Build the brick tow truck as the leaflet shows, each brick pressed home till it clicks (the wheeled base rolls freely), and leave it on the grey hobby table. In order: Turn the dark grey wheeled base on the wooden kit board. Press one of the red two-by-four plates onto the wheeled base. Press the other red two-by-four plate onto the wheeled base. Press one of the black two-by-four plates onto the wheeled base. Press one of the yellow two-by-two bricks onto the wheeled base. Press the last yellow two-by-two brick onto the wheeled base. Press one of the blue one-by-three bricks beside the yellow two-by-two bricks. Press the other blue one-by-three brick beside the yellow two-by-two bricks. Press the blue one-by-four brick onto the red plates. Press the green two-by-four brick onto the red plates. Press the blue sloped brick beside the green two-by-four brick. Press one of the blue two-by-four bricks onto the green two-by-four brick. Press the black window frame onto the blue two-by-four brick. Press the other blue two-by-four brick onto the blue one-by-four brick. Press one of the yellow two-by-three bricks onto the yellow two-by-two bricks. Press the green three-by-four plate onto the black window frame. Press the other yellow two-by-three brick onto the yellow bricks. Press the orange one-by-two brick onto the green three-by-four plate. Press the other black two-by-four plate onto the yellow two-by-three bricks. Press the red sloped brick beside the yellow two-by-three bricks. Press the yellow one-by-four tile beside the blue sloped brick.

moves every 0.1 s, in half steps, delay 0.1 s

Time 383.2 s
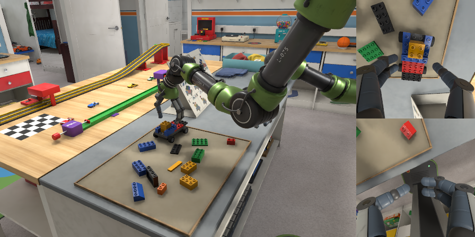C524 R569603458500600500576500565021t500481629i512518631m488518631e664576461 L487609496499600500417499555070t500544645i512457646m488457646e550567415

L538468443500492500500t500489486i500511486m500510486
L557490412500488500500t500489492i500509493m500510493
L571516390498482499500t500489497i500510498m500511498
L575530381498480499500t500489499i500511499m500511499
L576536380498478499500t500497499i500502499m500502499
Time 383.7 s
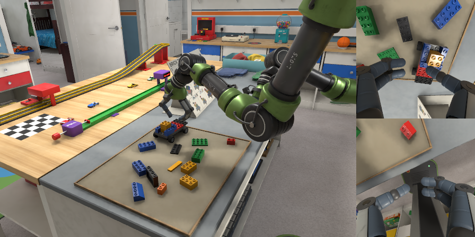C524 R569603458500600500576500565021t500481629i512518631m488518631e664576461 L496607482499600500413499549033t500526629i512475631m488476631e557572406

L576540380498478499500t500491495i500507497m500506497
L575540381498478499500t500498499i500501500m500502500
L572542386498480499500t500491496i500507498m500507498
L560540405500484500500t500501503i500501502m500501502
L546538430t500497500i500503500m500503500
